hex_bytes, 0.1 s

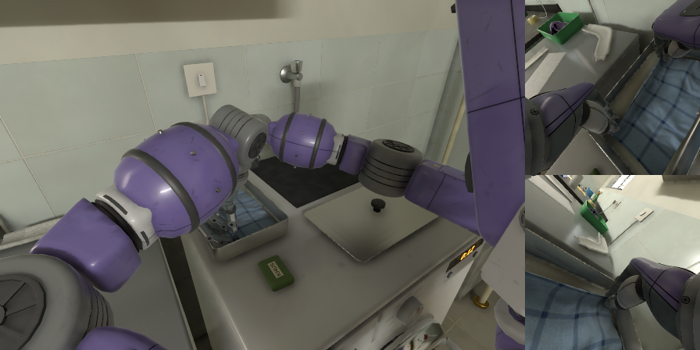R -185 342 566, -32 93 20, -95 -30 -12, 0, tips 15 38 126, 21 53 127, 3 50 126, -13 47 121. L -85 340 392, 30 94 17, 95 -31 6, 0, tips 14 -40 126, 21 -52 126, 4 -51 125, -13 -47 122. Base. Camera 376, -3 49 87, 100 5 0

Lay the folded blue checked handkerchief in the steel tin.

8098257F77E682678FFFF800800800800800800800800800800800800800800800800800800FF8800800800800800800800800800800800800800800800
